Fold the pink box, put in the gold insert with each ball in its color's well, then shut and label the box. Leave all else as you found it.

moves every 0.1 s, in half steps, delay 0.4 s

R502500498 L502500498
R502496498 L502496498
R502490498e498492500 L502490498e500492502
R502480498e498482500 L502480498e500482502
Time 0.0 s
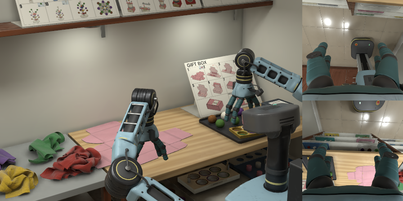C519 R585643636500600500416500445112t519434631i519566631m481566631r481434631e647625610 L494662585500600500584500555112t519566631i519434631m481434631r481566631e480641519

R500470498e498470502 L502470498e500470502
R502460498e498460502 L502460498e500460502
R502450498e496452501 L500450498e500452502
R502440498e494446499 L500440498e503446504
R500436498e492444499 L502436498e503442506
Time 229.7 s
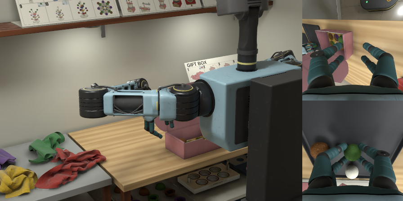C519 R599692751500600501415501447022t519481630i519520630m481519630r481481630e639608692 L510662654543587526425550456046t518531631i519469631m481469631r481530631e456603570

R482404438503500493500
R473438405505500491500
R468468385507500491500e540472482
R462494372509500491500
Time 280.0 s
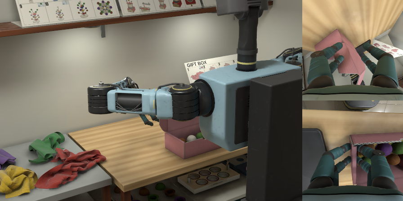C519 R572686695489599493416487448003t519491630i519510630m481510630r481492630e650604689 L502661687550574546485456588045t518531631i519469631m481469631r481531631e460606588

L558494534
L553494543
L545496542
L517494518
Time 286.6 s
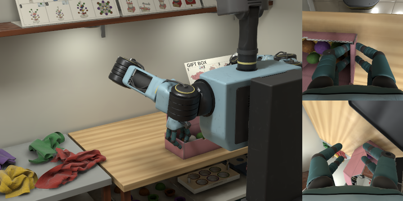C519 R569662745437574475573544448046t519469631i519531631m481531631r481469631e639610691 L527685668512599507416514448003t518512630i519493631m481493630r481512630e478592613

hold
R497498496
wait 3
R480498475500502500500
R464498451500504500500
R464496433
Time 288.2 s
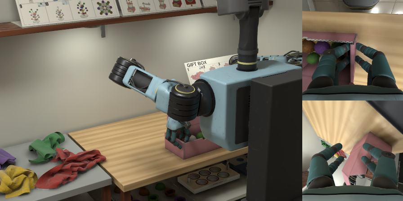C519 R565661730436574477571545446046t519469631i519531631m481531631r481469631e651608688 L527685668512599507416514448003t518512630i519493631m481493630r481512630e478592613

R460498449
R449496459
R442494466m500502500
R437494473
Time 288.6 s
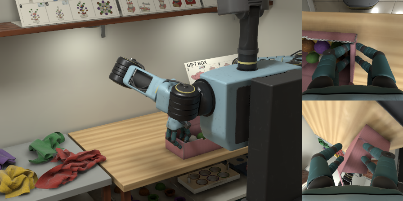C519 R566661720436574477571545446046t519469631i519531631m481530631r481469631e659607684 L527685668512599507416514448003t518512630i519493631m481492630r481511630e478592613

R442496480
R475494494 Lt501476486m499536472r499465476
R515492508 Lt500481490i499529480m499529481r499472483
R544488524m500499500 L497504496t500493498i500511495m500511495r500490496
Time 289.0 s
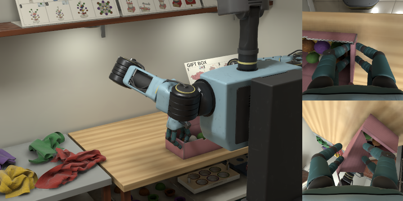C519 R558661714437574477572544446046t519469631i519531631m481532631r481469631e657607685 L527685668512599507416514448003t518512630i519493631m481492630r481511630e478592613

R552486535m500498500r500501500 L495502497500500500500t499501500i500499500m500499500r500501500
R549486545m500497500 L495502497500502500500t500503500i500497500m500497500r500503500
R542486548r500502500 L493500495t500505500i500496500m500496500r500505500
R535484543m500497500 L493498495500504500500t500511501i500485500m500487500r500511501
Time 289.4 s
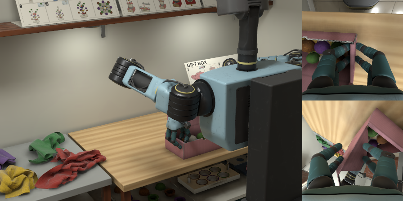C519 R554660713437574476572544446046t519469631i519531631m481534631r481468631e654607687 L527685668512599507416514448003t519512630i519493631m481492630r481511630e478592613

R527482532m500499500 L491492495t500507501i500486499m500487500r500508501
R517484518 L491472491t500513501i500481499m500482500r500514501
L488448486t500509500i500489499m500488500r500510500
L485432482i500494500m500493500
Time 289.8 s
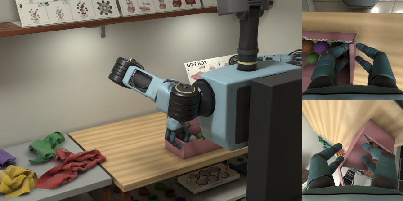C519 R563658721436573476571544446046t519469631i519531631m481532631r481469631e657607685 L527685668512599507415514449013t519517630i519488631m481487631r481516630e478592613

L483428480502504502500r500503500
L476442487511522504500
L471458496519542507500
L466472503528558508500
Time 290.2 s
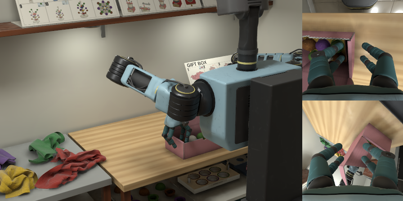C519 R566656724436573476571544446046t519469631i519531631m481531631r481469631e657606685 L525680667512599507415514450044t519530631i519470631m481470631r481529631e476590611

L462478506532566509500
L462480504534568511500e470496452
L462480504534568511500e470498450
L462480504534568511500
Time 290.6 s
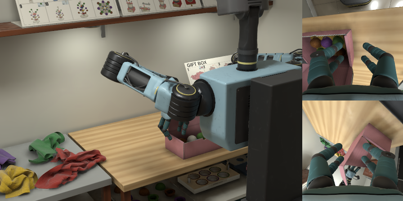C519 R566656724436573476571544446046t519469631i519531631m481531631r481469631e657606685 L521671666511599512408515463045t519531631i519469631m481469631r481531631e473585605

L462480506532568511500
L460480506532568513500
L460480506534568513500
L460480506534568511500
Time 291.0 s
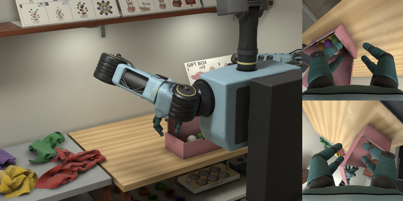C519 R566656724436574477571544446046t519469631i519531631m481531631r481469631e657606685 L515668667513596526401513502046t519531631i519469631m481469631r481531631e467584597

L460482506534568511500
L462482506534568511500
L462480506534568511500
L460482506534568511500
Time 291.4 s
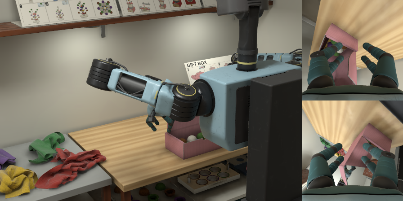C519 R566656724436574477571544446046t519469631i519531631m481531631r481469631e657606685 L509664669520591537409503541046t519531631i519469631m481469631r481531631e462586588

L461480508534568511500
L461480508534568511500
L461480510534568511500
L463480520534568511500
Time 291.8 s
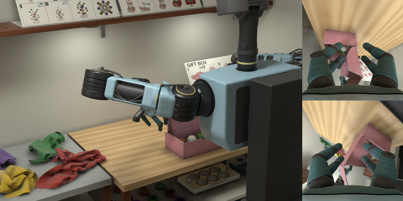C519 R566656724436574477571544446046t519469631i519531631m481531631r481469631e657606685 L503661670530584544431487571046t519531631i519469631m481469631r481531631e458591579

L467482533534564509500
L488486554525548506500
L513492571
L541496569e522498578
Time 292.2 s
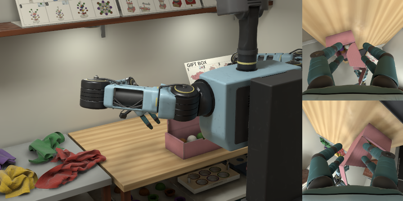C519 R566656724436574477571544446046t519469631i519531631m481531631r481469631e657606685 L497658672543578545463469588046t519531631i519469631m481469631r481531631e457597574

L555498556504502501500
L548496533
hold
hold
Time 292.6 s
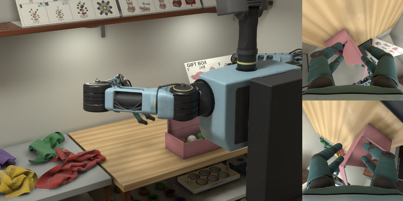C519 R565656724437574477571544446046t519469631i519531631m481531631r481469631e657606685 L496656681552574543487457590045t519531631i519469631m481469631r481531631e458602581

hold
hold
hold
R495498483 L520498497
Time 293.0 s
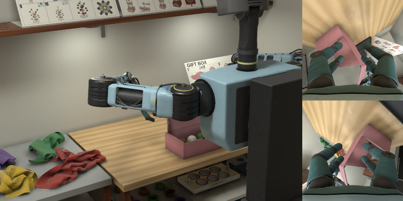C519 R566656724436574477571544446046t519469631i519531631m481531631r481469631e657606685 L502656687551574543488456589045t519531631i519469631m481469631r481531631e460601589

R487498466500498500500 L538498494
R479498457 L550498496
R475498455 L550498498
R476498459e498490502 L549498503500498500500
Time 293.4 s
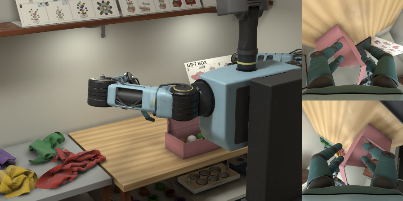C519 R566656724436574477571544446046t519469631i519531631m481531631r481469631e657606685 L502656687551574544487456589045t519531631i519469631m481469631r481531631e460601589

R480502459e500492500 L547500501
R492508459 L541506492
R506514459 L533512477
R514520461 L525520468
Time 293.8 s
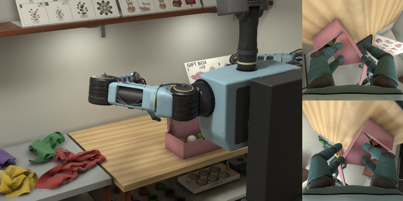C519 R562656718437574476572544446046t519469631i519531631m481531631r481469631e658606685 L510656687551574544488456589045t519531631i519469631m481469631r481531631e461600590

R519524463m500500499 L523524464
R517530465 L521530466m500501500
R516532469 L520532469
R514536472 L516536471
